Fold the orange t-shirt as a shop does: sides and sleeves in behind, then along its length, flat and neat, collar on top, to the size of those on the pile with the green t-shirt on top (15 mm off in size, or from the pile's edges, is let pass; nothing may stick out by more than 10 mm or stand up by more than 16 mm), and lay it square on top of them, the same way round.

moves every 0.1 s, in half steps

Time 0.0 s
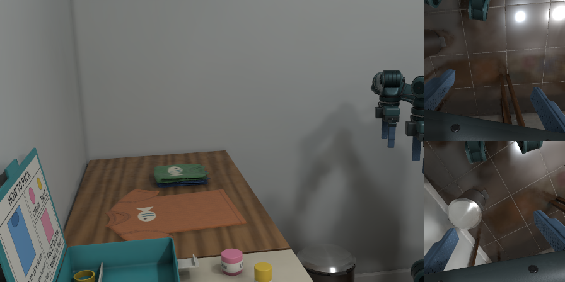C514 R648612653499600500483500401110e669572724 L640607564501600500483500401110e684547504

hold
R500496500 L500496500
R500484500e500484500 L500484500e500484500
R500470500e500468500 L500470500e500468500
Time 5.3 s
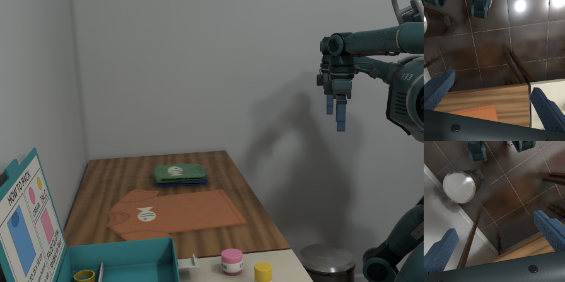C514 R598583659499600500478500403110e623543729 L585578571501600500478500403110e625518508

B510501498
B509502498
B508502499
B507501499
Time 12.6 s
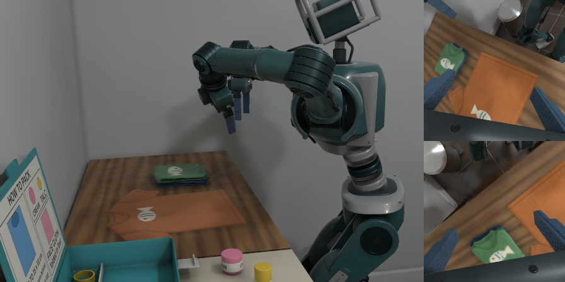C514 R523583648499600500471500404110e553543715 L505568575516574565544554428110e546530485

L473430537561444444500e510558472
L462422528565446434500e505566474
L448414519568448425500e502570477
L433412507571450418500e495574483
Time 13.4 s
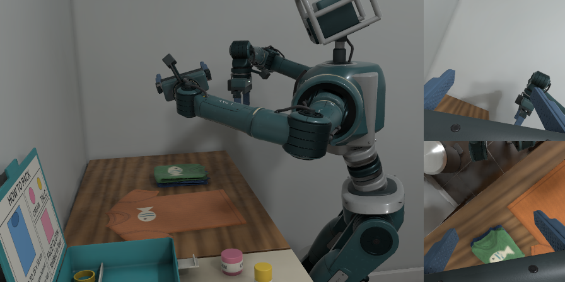C514 R523583648499600500471500404110e553543716 L475537576483474595593465507110e544560478

L381498481570492381500e459572519
L381524499569504376500e449564528
L385554521567512371500e444556535
L400578550559518370500e439550544
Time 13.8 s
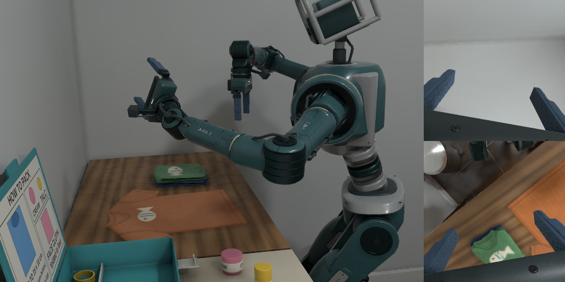C514 R523583648499600500471500404110e553543715 L450544578452461579526408470110e534574484

L418602578550524365500e437540549
L439618595540524363500e439522550
L464622591523518368500e445502544
L484620571507510379500e458484533
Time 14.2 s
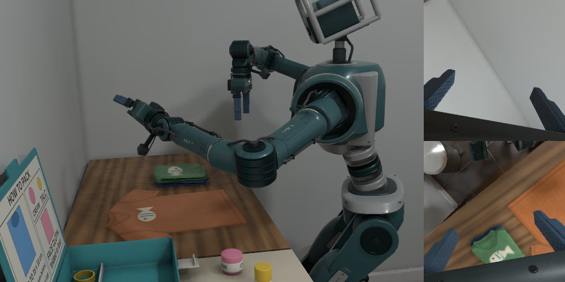C514 R523583648499600500471500404110e553543715 L439569598441497581437439452110e520579494

L495610541497498392500e465470525
L502604518490488400500e471468521
L509596499488480406500e477464517
L516588487485472409500e475464521
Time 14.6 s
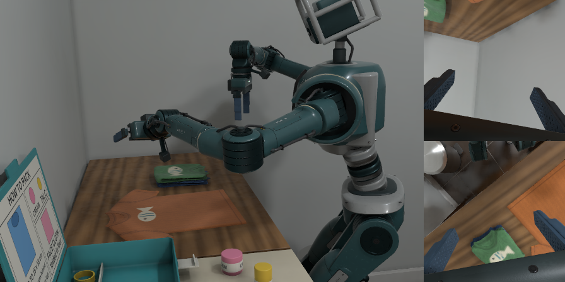C514 R523583648499600500471500404110e553543715 L440591601448544573417493445110e514572499

L517576472482464416500e478462520
L522566463482460423500e480462520
L524554451480456428500e483462517
L528542448479456437500e486464514
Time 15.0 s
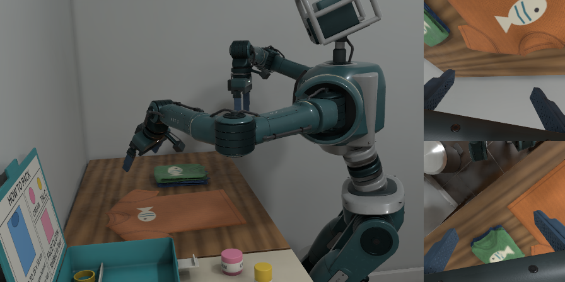C514 R523583648499600500471500404110e553543715 L445604592464578550444525421110e510564503

Re500496500 L529530445476454444500e488464515
L531520445475456452500e490464515
L531512445475458459500e493468512
L528502447477458464500e497468509
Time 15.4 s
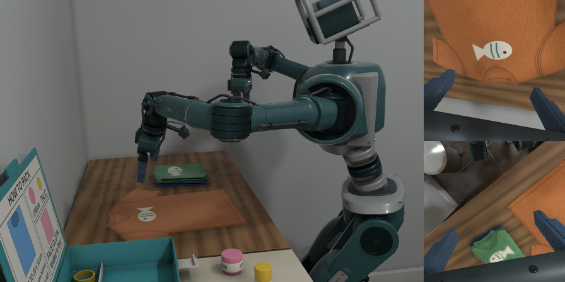C514 R523583648499600500471500404110e553543716 L452608580481595526482522404110e508557505

L527496450477462470500e496468511
L526492454479466475500e497474509
L522492459482470480500e497478509
L520492465483474483500e500482504
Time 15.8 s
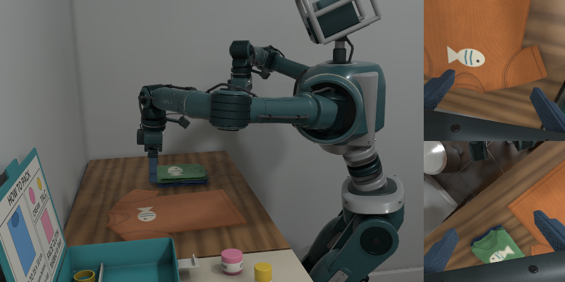C514 R523583648499600500471500404110e553543715 L457607570494600508510508401110e508551507

L516490474486480486500e500484504
L511490481488484491500
L507494486491490495500
L503498492497494497500
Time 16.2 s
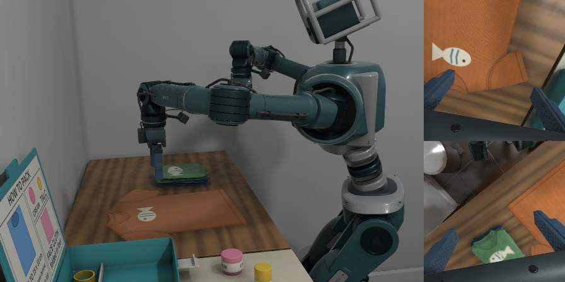C514 R523583648499600500471500404110e553543716 L459605566500600500520500402110e507548508

L501498498
L500500500500500500500
L500500500
hold
R498502493500498500497 L498500499500500500497
R496510475500494500500 L493500502
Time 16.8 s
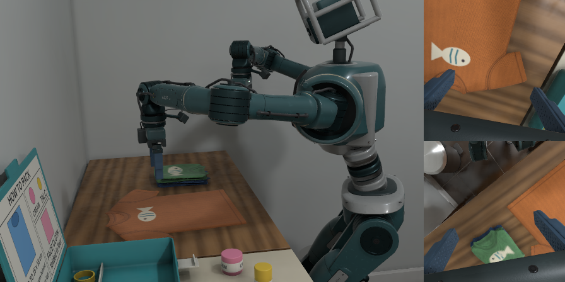C514 R523583647499600500472500404108e552543715 L459605566500600500521500402108e507548508

R492518459500490500496 L489502502500500500496
R490522452500488500500 L484504503
R491526450500488500496 L482506502500500500496
R490528447500488500500 L482510502
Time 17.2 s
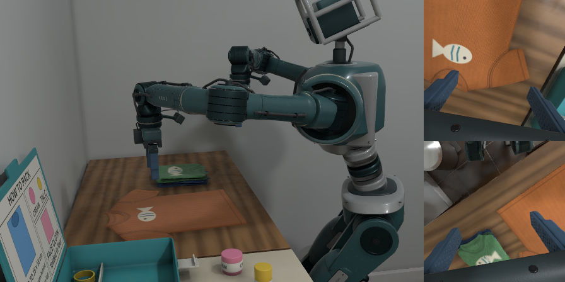C514 R521588637499600500480500402100e545544708 L456605566500600500521500402100e506549510

R490530445500486500494 L482512502500500500494
R489534443500486500500 L480514501
R490538441500486500494 L480516503500500500494
R489542438500484500500 L478520502
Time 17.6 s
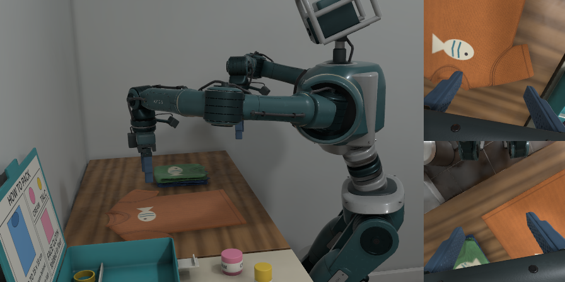C514 R519595625500600500490500401087e537547697 L452608567500600500521500402088e504550513

R489546436498484499493 L476524502500500500493
R489548438498486499500 L475528504
R488550440499486502492 L475530504499500502492
R488554440499486502500 L473532503
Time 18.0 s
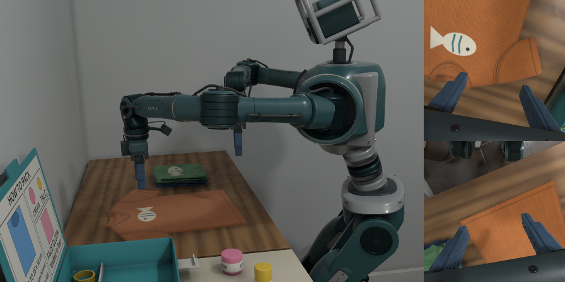C514 R517605611500600500501500400072e531552685 L447614567500600500521500402072e502553516

R488554440500486500493 L475534504500500500493e490506522
R488554446500488500500 L476534502e490506522
R491552450497490501493 L476532502500500500493e490516520
R491550454497490501500 L476532502e490518522
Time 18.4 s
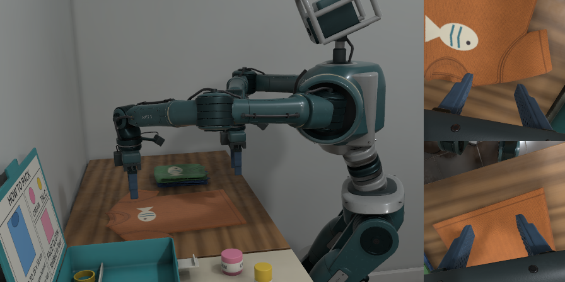C514 R514617599500600500510500401058e528559673 L441622568501600500521500402058e499555521

R490550458500490500494 L477532504499500502494
R490548462500492500500 L480536501
R492548465499492502494 L480538501500500500494
R492548469499494502500 L480538501
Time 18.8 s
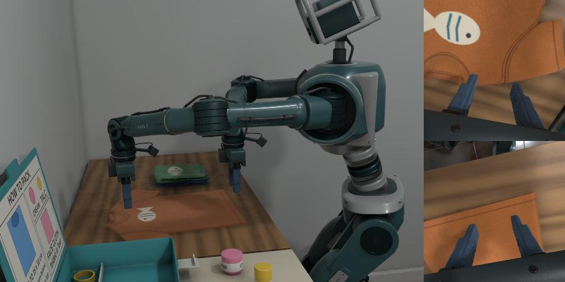C514 R512628591500600500517500401046e527565664 L437629568500600499521499402046e497559526

R493546474500494500494 L482540502500500500494
R492544476 L485542501
R492538480497496501500 L487536501
R495522490 L491520501
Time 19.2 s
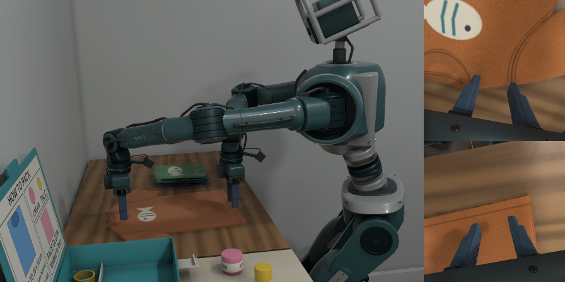C514 R511638586500600500520500402040e527570658 L433638569501600499521499402040e496565531

hold
R500500500500500500500
hold
hold
R500508500 L503508499
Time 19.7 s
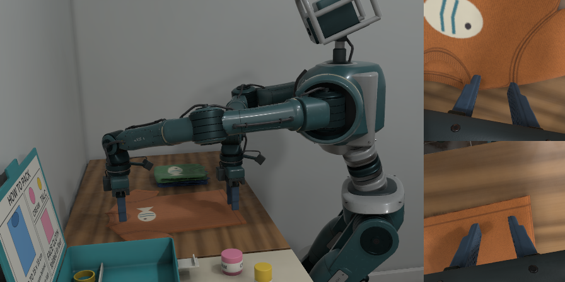C514 R511639585500600500521500402040e527571658 L433638569500600499521499402040e495565531

R500516500 L503516499
R500520500 L503522499
R500520500 L503520499
R500520500 L503520499
